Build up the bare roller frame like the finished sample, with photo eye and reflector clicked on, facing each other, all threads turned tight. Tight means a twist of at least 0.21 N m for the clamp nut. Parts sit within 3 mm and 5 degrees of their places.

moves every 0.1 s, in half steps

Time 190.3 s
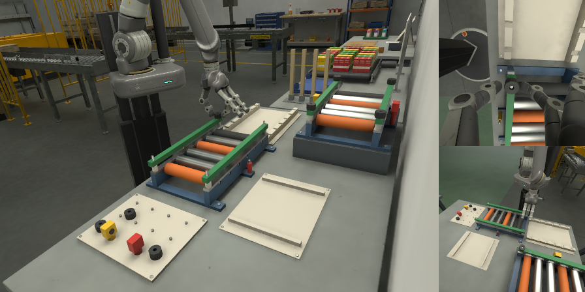C527 R494602527504600497585495447033t500469676i530620661m500525678r470625657e450443533

Rt500505500m500495500
Rm500501500
Rt500507497i500503498m500488495r500497503
Rt500515494i500499501m500476490r500493506
Rt500520492i500495504m500469486r500493506
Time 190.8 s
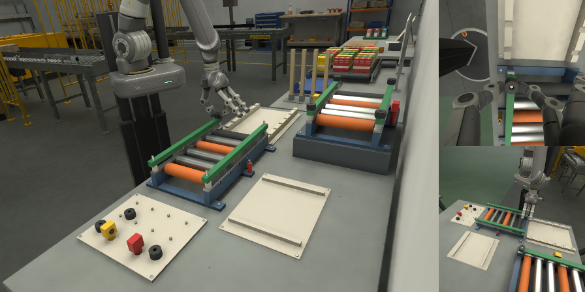C527 R494603527504600497584495447023t500475675i530621660m500521677r470621660e450443533

Rt500520492i500492506m500468486r500492506
Rt500520492i500492506r500492506
Ri500492506r500492506
Ri500492505m500470486r500492505
R500498500500504500500i500492505r500492505
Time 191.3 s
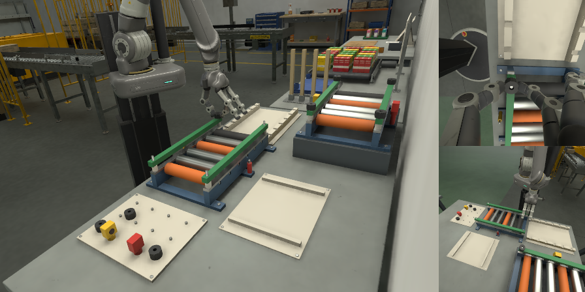C527 R494603526504600497584495446022t500475675i530608670m500521677r470609669e450443533

R500498500500532500500i500495503m500470487r500492505
R500498500500562500500i500494503m500471487r500492505
R498498501500576500500t500519493i500494503r500492504
R498498501498580501500
R498500501498580501500t500518493i500495502m500472488
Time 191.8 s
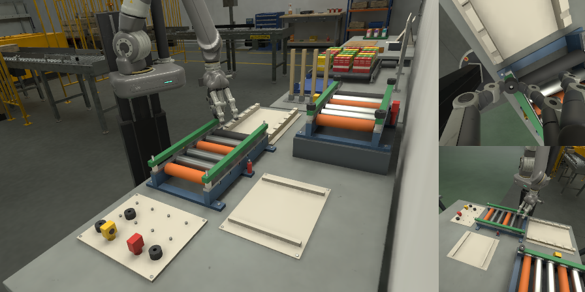C527 R493603526502600495538495408021t500475675i530600674m500520677r470598675e452443538

R500500500500574500500i500495502r500496501
R498498501500546500500
R498500501500518500500i500497501r500497501
hold
hold
Rt500509497m500485495
